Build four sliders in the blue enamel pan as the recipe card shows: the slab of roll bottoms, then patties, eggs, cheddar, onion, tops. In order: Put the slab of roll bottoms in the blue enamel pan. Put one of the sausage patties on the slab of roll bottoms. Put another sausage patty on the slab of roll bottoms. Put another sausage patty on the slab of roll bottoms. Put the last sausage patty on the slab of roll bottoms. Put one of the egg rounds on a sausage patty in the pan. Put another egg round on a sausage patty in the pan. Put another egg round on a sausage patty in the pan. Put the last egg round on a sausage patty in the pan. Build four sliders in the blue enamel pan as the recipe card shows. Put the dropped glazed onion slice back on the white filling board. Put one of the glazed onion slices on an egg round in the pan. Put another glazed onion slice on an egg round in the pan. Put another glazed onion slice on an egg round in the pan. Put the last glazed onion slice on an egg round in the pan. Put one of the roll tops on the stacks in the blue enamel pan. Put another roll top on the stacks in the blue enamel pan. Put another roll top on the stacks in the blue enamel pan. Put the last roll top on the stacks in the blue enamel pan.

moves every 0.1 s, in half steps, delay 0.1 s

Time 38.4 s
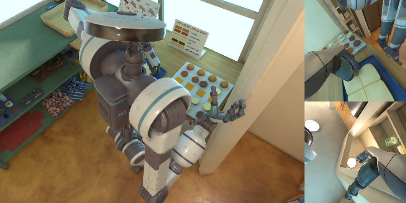C557 R568672368497409541546462420119t521486652i530630654m506630654e491767292 L489777498496600503431496573000t523448651i534431654m509432653e377668524

L501516496
hold
hold
L498500501505500503500
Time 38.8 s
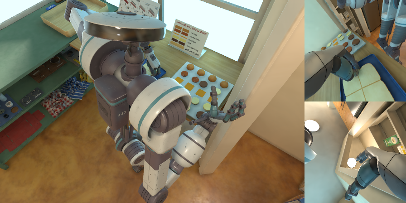C557 R568672367497409541546462420119t521486652i530630654m506630654e491767292 L489779498497600503431496573000t523448651i534431654m509432653e378669524

L497498503509500506500t500494498i499504499m500503499
L499496502508500508500t499505500i500498500m500496500
L500496500510500509500t499508502i500498501m500496501
L500498500510500509500t499512502i500494501m500492501
